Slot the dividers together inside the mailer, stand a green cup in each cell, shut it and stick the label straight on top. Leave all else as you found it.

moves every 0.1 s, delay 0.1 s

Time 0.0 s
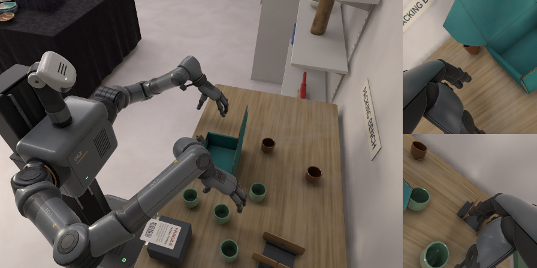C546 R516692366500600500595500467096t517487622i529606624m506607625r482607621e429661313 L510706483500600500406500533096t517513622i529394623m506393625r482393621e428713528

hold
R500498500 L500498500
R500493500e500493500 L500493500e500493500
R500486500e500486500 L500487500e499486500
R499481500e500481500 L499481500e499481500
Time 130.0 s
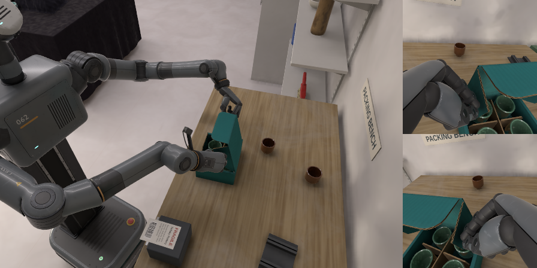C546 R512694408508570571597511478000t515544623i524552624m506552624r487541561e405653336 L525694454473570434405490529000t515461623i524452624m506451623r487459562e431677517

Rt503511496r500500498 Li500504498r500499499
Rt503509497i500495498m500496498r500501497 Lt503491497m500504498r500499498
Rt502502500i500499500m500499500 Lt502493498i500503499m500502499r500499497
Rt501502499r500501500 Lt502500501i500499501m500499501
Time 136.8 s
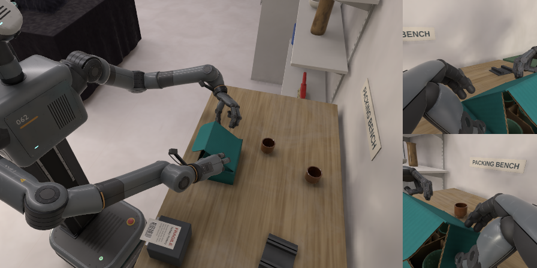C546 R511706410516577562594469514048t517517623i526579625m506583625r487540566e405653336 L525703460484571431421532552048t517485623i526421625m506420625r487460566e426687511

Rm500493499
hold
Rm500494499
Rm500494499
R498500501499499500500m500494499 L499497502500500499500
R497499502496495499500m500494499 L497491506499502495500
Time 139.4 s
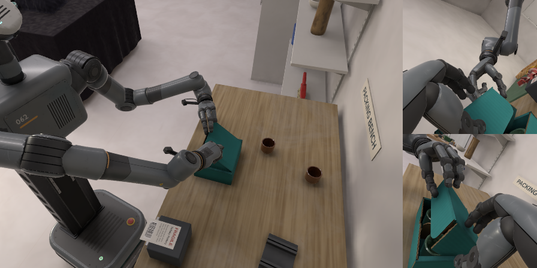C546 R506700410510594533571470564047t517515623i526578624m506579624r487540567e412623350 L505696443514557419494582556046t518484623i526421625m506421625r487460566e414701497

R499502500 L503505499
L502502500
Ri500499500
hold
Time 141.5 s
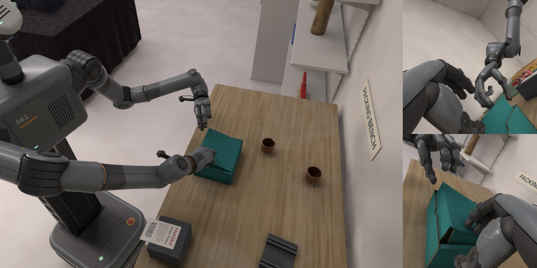C546 R500710412510594533573470562048t517515623i526578624m506579624r487540567e411629343 L500698455512557419496582557048t516485624i526421625m506421625r487460566e410701500

R497510501 L507485527
R498510501i500501500 L508486525
R498510501m500499501 L507488522
R498509501i500502501 L505491517
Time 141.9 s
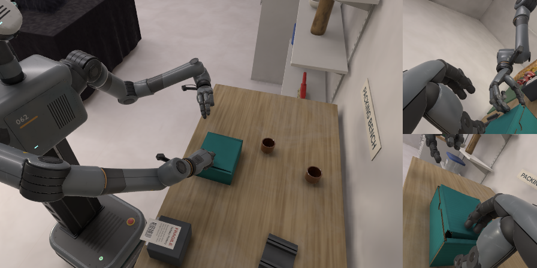C546 R499714412511594533573470562047t517515623i526577624m506580624r487540567e410633342 L503692466512557419496582557048t516485624i526421625m506421625r487460566e415697504

R498508501 L504495511
R499507500i500501500 L502497505
R499506500
R499506500
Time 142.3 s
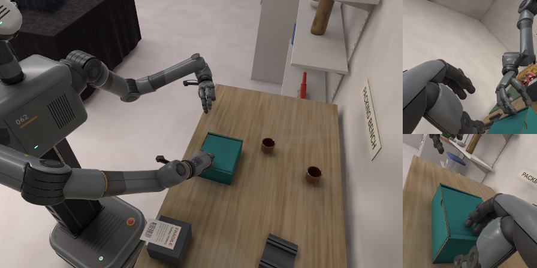C546 R498716412511594533572470562048t517515623i526579625m506580625r487540567e410636341 L504690470512557418496582557048t516485624i526421625m506421625r487460566e417695506

R499506500m500498500 L501501500500500501500
hold
L501501500
Rm500497501
hold
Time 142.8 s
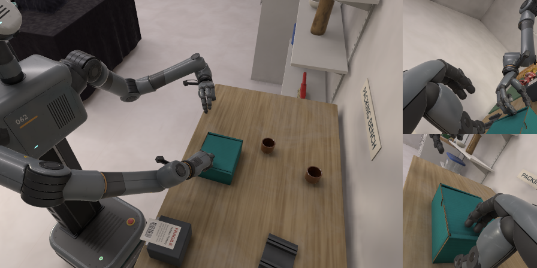C546 R498716412512594533572469562049t517515623i526579625m506580624r487540567e410637341 L504690470511557418496582557048t516485624i526421625m506421625r487460566e417695506

Rm500496501
R499504500
R499502499
R498497497
R497490494m500496500
R497482490499501500500
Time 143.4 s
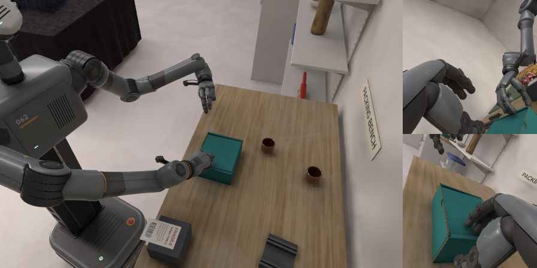C546 R498715412511594533572470562048t517515623i526579625m506579625r487540567e410636340 L504690470511557418496582557048t516485624i526421625m506421625r487460566e417695506

R496478486499503499500m500501499
R493480481498506496500
R491484477497508494500m500502500
R490489474496511492500
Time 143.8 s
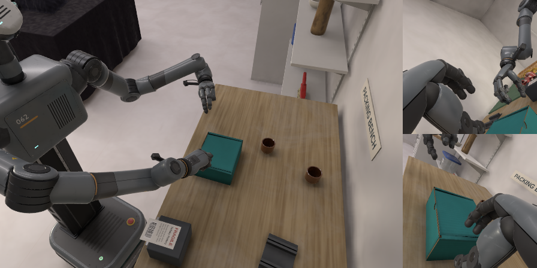C546 R496707406515594530574469559047t517515623i526579625m506578624r487540567e405632332 L504690470511557418496582557048t516485624i526421625m506421625r487460566e417695506

R489492472495513490500
R488495470495514489500
R487496470495515488500
R485498472495515488500
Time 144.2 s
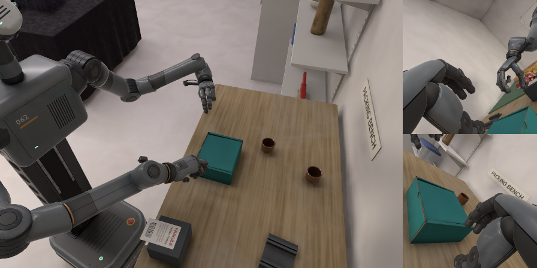C546 R492703394533593519580462547048t517515623i526579625m506579625r487540567e391650316 L504690470511557418496582557048t516485624i526421625m506421625r487460566e417695506

R482499474495515489500e466536490
R479500477495514489500e468531494 Le499499503
R477500480494514489500e469529497
R474500482494514489500e470526499
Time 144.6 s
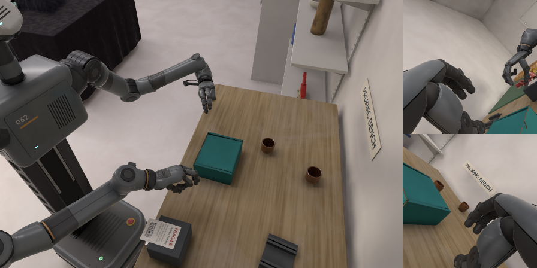C546 R485702381551586502581452533048t517515623i526579625m506579625r487540567e375666311 L504690470511557418496582557048t516485624i526421625m506421625r487460566e417695507

R470499484495514489500e469522499
R465499483496511491500
R462498482497508494500
R459500478498505496500
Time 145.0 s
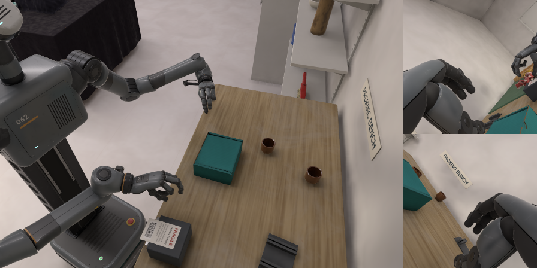C546 R472701372562577485578441521048t517515623i526579625m506579625r487540567e361675310 L504690470511557418496582557048t516485624i526421625m506421625r487460566e417695507

R458503475e454489486
R460509473500501500500e454482486
R464515474e456482490
R471522479
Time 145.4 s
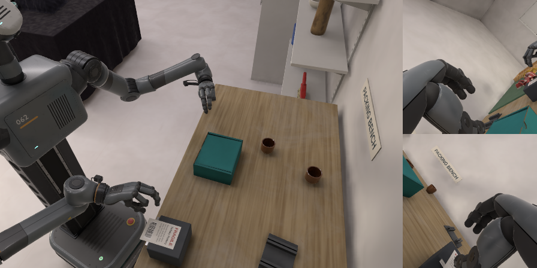C546 R455701361564574480577439518048t517515623i526579625m506579625r487540567e341671305 L504690470511557418496582557048t516485624i526421625m506421625r487460566e417695507

R479524485
R487521491
R493514496
R498507499
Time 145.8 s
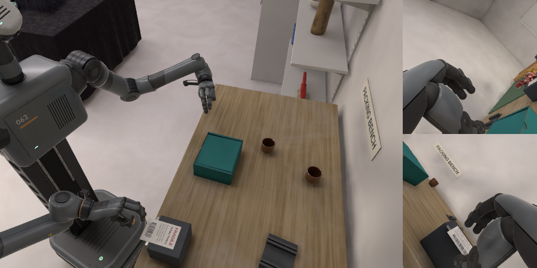C546 R445710354564574480577439518048t517515623i526579625m506579625r487540567e329668304 L504690470511557418496582557048t516485624i526421625m506421625r487460566e417695507

hold
R500500500
hold
R500501500t500504500i500496500m500496500
R502502499t500505500i500495500m500495500
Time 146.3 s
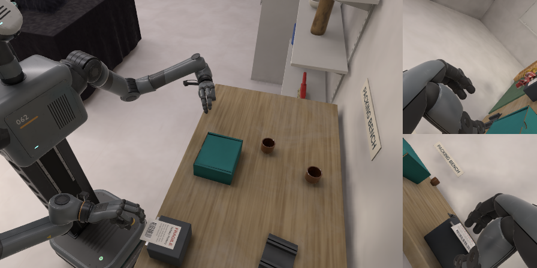C546 R444712354564574480577439518048t517515623i526579625m506579625r487540567e328669304 L504690470511557418496582557048t516485624i526421625m506421625r487460566e417695507

R505504498500499500500m500495500
R509506497t500504500i500495500m500495500
R512507496t500503500i500495500m500496500
R514507495t500503500
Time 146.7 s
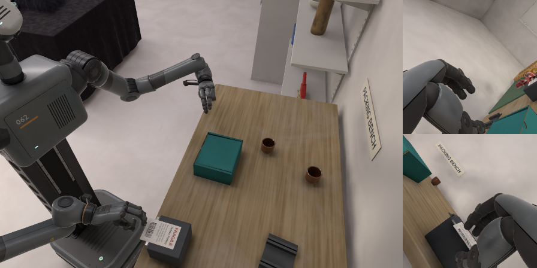C546 R447714353564575480577439519036t517520623i526573625m506572625r487540567e330670305 L504690470511557418496582557048t516485624i526421625m506421625r487460566e417695507

R515505495499500500500t500499500i500501500
R514502496t500505500i500498500m500497499r500500499e512502500
R511500497t500502500i500499500m500499500r500500499e510500499
R508500498t500504500i500497500m500498500
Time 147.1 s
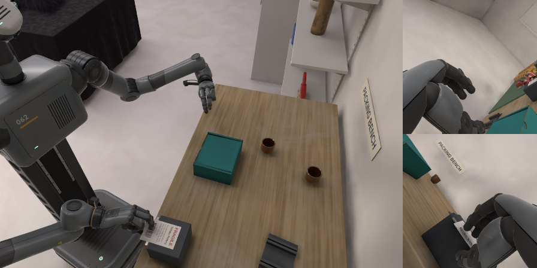C546 R453716351564574480577439519031t517523623i526570625m506569624r487540566e334672305 L504690470511557419496582557048t516485624i526421625m506421625r487460566e417695507

R504500499t499500500i500501500m500501500r500500501
Ri500501500r500500501
Rt500499500i500501500
R500500500
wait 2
R500499500i500499500
R500498500t500504500i500495500m500496500
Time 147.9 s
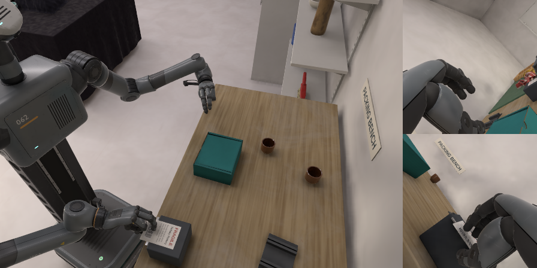C546 R455716351564574480577439519030t517524623i526570625m506570624r487540567e336672305 L504690470511557418496582557048t516485624i526421625m506421625r487460566e417695507

R500497499
R501497499t500504500i500495500m500496500
R501498500t500503500i500495500m500496500
R501498500t500503500i500495500m500496500
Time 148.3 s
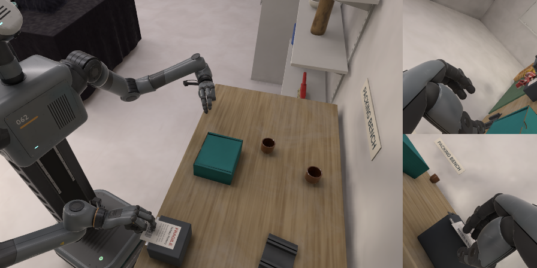C546 R455715350564574480577439519022t517527623i525565625m506566624r487540567e336672305 L504690470511557418496582557048t516485624i526421625m506421625r487460566e417695507

R501498500t500503500i500495500m500496500
R501497500t500504500i500495500m500496500
Rt500504500i500495500m500496500
R500499500t500504500i499495500m500495500
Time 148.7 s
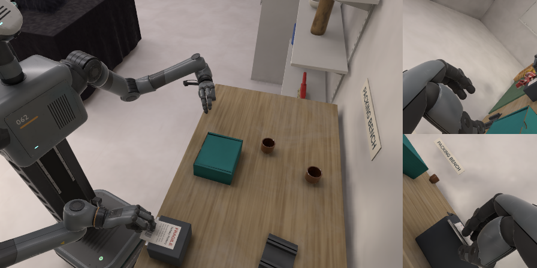C546 R456714350564574480577439519013t517531623i525560625m506561624r487540567e336672305 L504690470511557418496582557048t516485624i526421625m506421625r487460566e417695507

R500499500t500504500i499494500m500495500
Rt500504500i500500499m500495500
R501500499t500505500i500500499m500495500
Rt500502500i500495499m500500499
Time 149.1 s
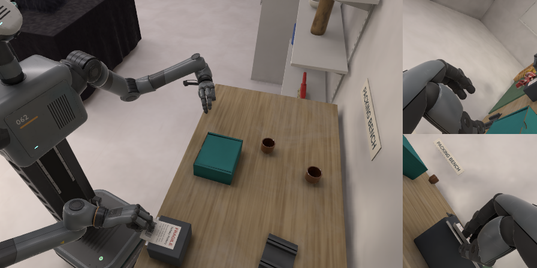C546 R456713351564574480577439519006t517533624i524557626m506555624r487540567e336671305 L504690470511557418496582557048t516485624i526421625m506421625r487460566e417695507

R500500500t500505498i499491498m500499498r500500498
Rt501509497i499489497m500498498r500500497
Rt501512495i499490496m500496498 Lt501497500i500503500m500503500
R499499500t501511496i499489496r500500497 L503501499502500500500t501492500i499508500m500508500
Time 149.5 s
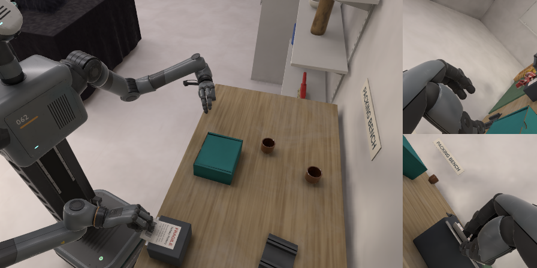C546 R456713350564574480577439519002t517536623i524556625m506553623r487540565e336671305 L504690470511557418496582557048t516485624i526421625m506421625r487460566e417695507

R499496500r500500497 L506502498504501500500t500496500i500505500m500506500
R500490501500499500500t501509497m500499500r500500497 L511503495508503501500t500495499m500502499r500500499
R500485501r500500497 L516504493512504502500t500499500i500502500m500502500r500500501
R500478500r500500497e502485493 L520505492516504503500t500497500i500505500m500505500
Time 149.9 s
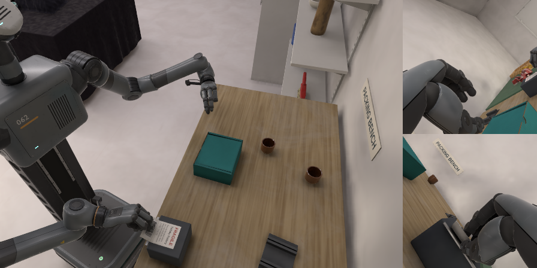C546 R456712350564574480577439519000t517538623i524555625m506550622r487540562e336670304 L507691469509562422496578562036t517480624i526427625m506427624r487460566e420693507

R502472499t500504499i500495498m500500501 L523507492518504503500t500497500m500504500r500500501
R506470502i500496499m500499499r500501498 L525508491519504503500t500496500i500504500m500504500
R509469507m500498499r500501498 L525507491519505503500t500498500i500501500m500501500
R514472516500501500500i500497499 L525507491518505502500t501492498i500504499m500504499r500500498
